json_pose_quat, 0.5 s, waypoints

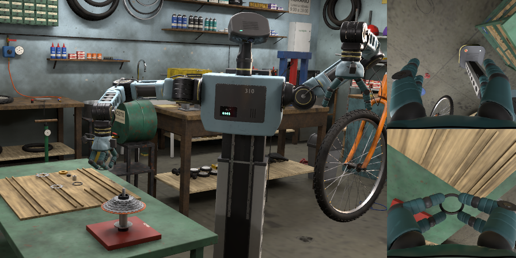R 334 -466 134, 0 3 -100, -100 10 1, 19, tips 19 -17 110, 19 18 109, -19 18 109, -19 -17 109. L 353 368 444, 0 0 -100, 0 -100 0, 112, tips 19 66 131, 19 -66 131, -19 -66 131, -19 66 131. Base. Camera 1851 228 595, -96 -23 -17, -24 97 4
{"right": {"position": [0.334, -0.466, 0.134], "rotation": [0.009, -0.672, 0.740, 0.012], "gripper": 0.019, "thumb": [0.019, -0.017, 0.110], "index": [0.019, 0.018, 0.109], "middle": [-0.019, 0.018, 0.109], "ring": [-0.019, -0.017, 0.109]}, "left": {"position": [0.353, 0.368, 0.444], "rotation": [0.000, 1.000, 0.000, -0.001], "gripper": 0.112, "thumb": [0.019, 0.066, 0.131], "index": [0.019, -0.066, 0.131], "middle": [-0.019, -0.066, 0.131], "ring": [-0.019, 0.066, 0.131]}, "base": [0.000, 0.000, 0.000]}

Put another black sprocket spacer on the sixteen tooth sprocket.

{"right": {"position": [0.496, -0.345, 0.173], "rotation": [0.019, -0.672, 0.740, 0.020], "gripper": 0.004, "thumb": [0.019, -0.015, 0.108], "index": [0.019, 0.013, 0.106], "middle": [-0.019, 0.014, 0.108], "ring": [-0.019, -0.013, 0.106]}, "left": {"rotation": [0.001, 1.000, 0.000, -0.001]}}
